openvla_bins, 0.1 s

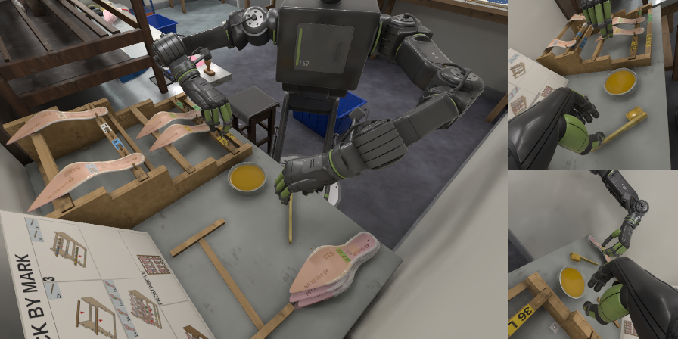R -98 -113 685, 8 82 57, 82 27 -51, 24, tips 12 28 124, 21 67 125, 4 67 126, -10 40 66, -22 39 60. L 100 47 581, 0 58 82, 98 14 -10, 24, tips 15 -27 124, 22 -67 126, 4 -66 126, -12 -67 122, -28 -70 110. Base. Camera 1387, -1 -67 -75

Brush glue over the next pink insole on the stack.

128 128 128 128 128 128 65 128 128 128 128 128 128 128 128 128 128 128 128 128 128 128 128 137 136 134 122 125 65 128 128 128 128 128 128 128 128 128 128 128 128 128 128 128 128 128 128
